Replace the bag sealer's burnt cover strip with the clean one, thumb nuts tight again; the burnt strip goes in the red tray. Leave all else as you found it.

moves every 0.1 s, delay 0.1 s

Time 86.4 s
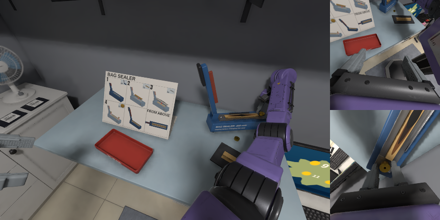C540 R633629400500600500431500572031e590592329 L422571296569562538550497414094e383553192

R500501500500436500500
R500501499500432500500
R500501499500431500500
R500501499500431501500
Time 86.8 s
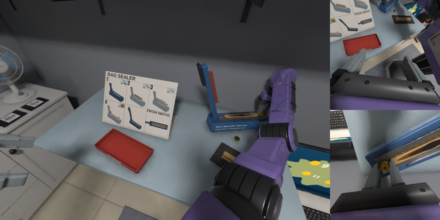C540 R633629400500600501400500509026e592591328 L422571296569562538550497414094e383553192

R500501499499432500500
R500501499499432500500
R500501499499432500500
R500501499499432500500
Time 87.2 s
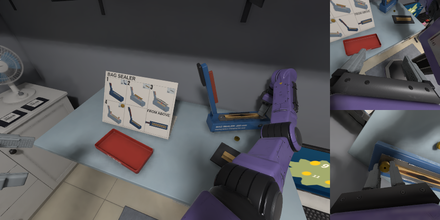C540 R633629399500600501425500434026e593590327 L422571296569562538550497414094e383553192

R500501499499432500500e504490498
R501501500499431500500
R501501500499431500500
R501501500499435500500
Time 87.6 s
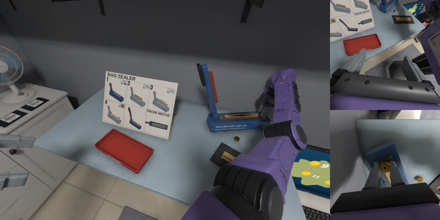C540 R633629400499600500497500400026e594588326 L422571296569562538550497414094e383553193

R501501500499455499500
R501501500499480499510
R501501500500515499507
R500501500500543500500
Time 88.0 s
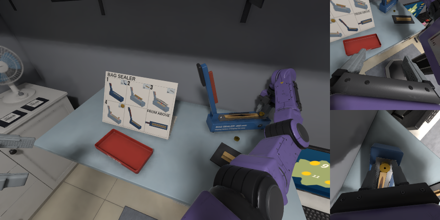C540 R633629399500600499544500410036e594587326 L422571296569562538550497414094e383553192

R500501500500562500500
R500501500500568500500
R500501500500569500500e498502501
R500501500500568500500
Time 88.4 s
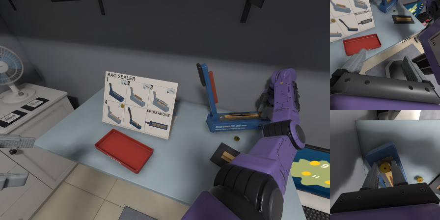C540 R633629399499600500476500403033e593588327 L422571296569562538550497414094e383553192

R500501500500568500500
R500501500500568500500
R500501500500568500500
R500501500500568500500
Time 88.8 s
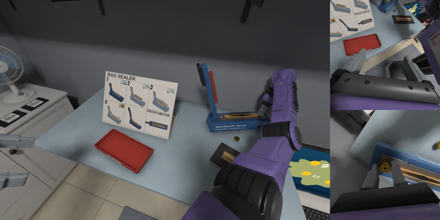C540 R633629399499600500413499451033e593589327 L422571296569562538550497414094e383553192

R499501500500568500500
R500501500500569499500e498503501
R500501500500569500500
R500501500500565500500
